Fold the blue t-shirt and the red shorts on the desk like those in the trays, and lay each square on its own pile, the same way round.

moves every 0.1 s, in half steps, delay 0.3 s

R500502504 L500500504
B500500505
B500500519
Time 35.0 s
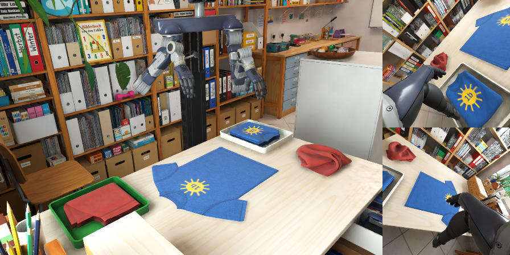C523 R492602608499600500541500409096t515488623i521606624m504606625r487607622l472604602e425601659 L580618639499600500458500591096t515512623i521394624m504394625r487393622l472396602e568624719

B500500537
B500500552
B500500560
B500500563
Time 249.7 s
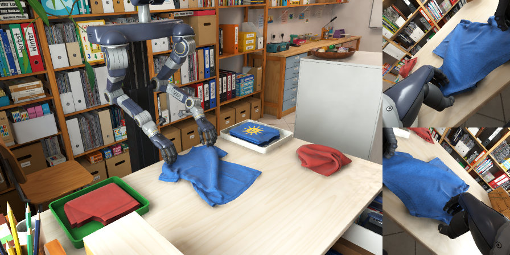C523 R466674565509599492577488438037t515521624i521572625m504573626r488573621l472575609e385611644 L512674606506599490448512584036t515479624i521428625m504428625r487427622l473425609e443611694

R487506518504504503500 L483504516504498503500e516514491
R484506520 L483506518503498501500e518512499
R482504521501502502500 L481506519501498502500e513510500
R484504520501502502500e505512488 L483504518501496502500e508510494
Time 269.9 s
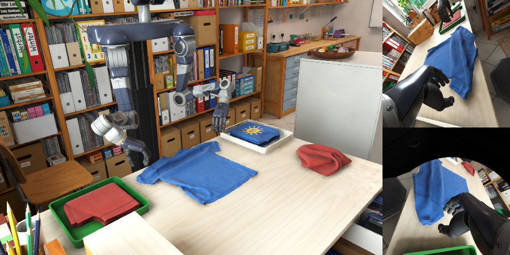C523 R437655527503600501594497533036t515521624i521572625m504572625r487573621l472575609e413627589 L529655612499600497540503592036t515479624i521428625m504428625r487427622l472425609e478628675

B503499500
B512495500
L498502501 B525491500
B537487501
B545484501
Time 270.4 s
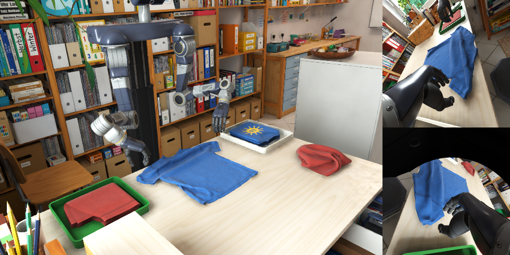C523 R437655527503600501594497533036t515521624i521572625m504572625r487573621l472575609e413627588 L529655612498600497540503592036t515479624i521428625m504428625r487427622l472425609e478628675

B548482501
B546483500
B538486500
B527490500
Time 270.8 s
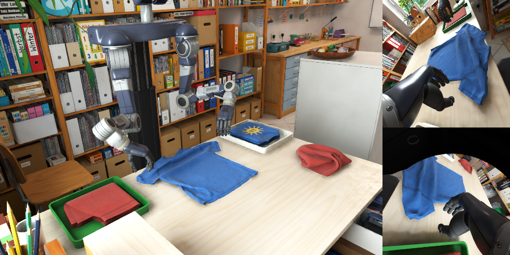C523 R443655513503600501594497533036t515521624i521572625m504572625r487573621l472575609e420627574 L535655598498600497540504592036t515479624i521428625m504428625r487427622l472425609e484628660

B515495500
hold
hold
hold
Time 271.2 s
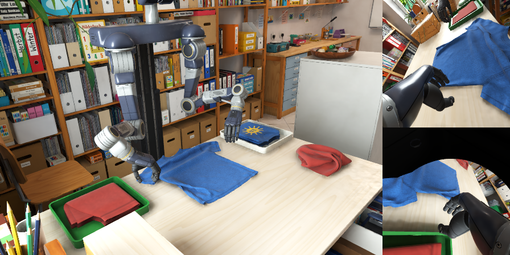C523 R450656495503600501594497533036t515521624i521572625m504572625r487573621l472575609e426627558 L542655580498600497540503592036t515479624i521428625m504428625r487427622l472425609e491628644

hold
hold
hold
hold
